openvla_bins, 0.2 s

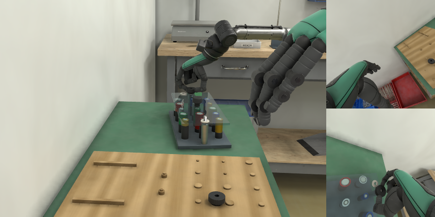R 91 -53 1227, 0 95 31, -79 -20 59, 15, tips 17 26 106, 19 67 108, 6 45 63, -10 43 56, -22 42 51. L 167 1 427, 0 95 30, 100 1 -2, 96, tips 15 12 123, 21 -106 124, 4 -106 125, -13 -107 122, -28 -104 102. Base. Camera 1227, 1 -95 -31

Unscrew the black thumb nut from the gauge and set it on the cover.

129 128 127 128 161 139 1 127 125 130 127 130 131 128 129 127 128 128 128 128 128 128 128 128 128 128 128 128 255 128 128 128 128 128 128 128 128 128 128 128 128 128 128 128 128 128 128
